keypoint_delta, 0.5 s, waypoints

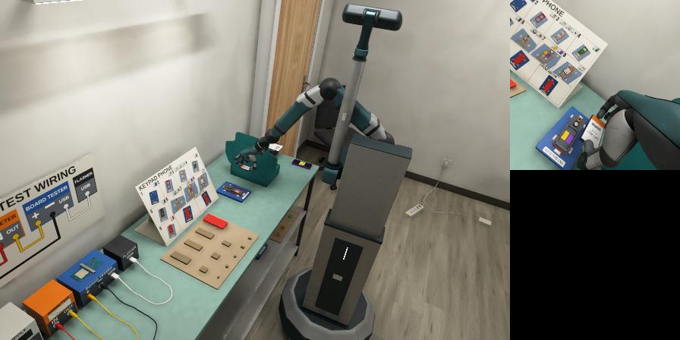R 40 979 1506, -4 99 -13, -90 2 44, 30, tips 16 16 109, 16 77 109, 6 45 62. Base. Camera 1150, 5 55 84, 100 -9 0

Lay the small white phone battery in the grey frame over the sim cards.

R470608497483499503511499491t500504499i501498499m500500500 B500500500
